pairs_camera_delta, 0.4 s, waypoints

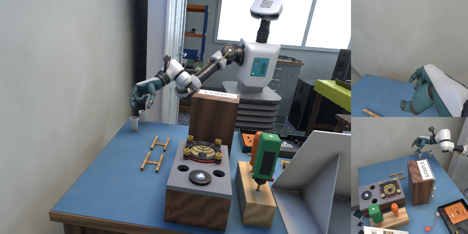R -138 -49 943, -12 89 -44, -99 -10 7, 32, tips 15 14 125, 15 79 125, 6 44 74, -10 40 66, -21 39 59. Base. Camera 456, 7 -93 -36

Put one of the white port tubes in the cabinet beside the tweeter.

position x=-8 y=-15 z=+100 rotation rx=-4.1 ry=+24.9 rz=+10.3 grip=+1 thumb thumb_x=+0 thumb_y=+0 thumb_z=+0 middle middle_x=+0 middle_y=+0 middle_z=+0 ring ring_x=+0 ring_y=+0 ring_z=+0 little little_x=+0 little_y=+0 little_z=+0 | base forward=+0 left=+0 turn_left=+0.0
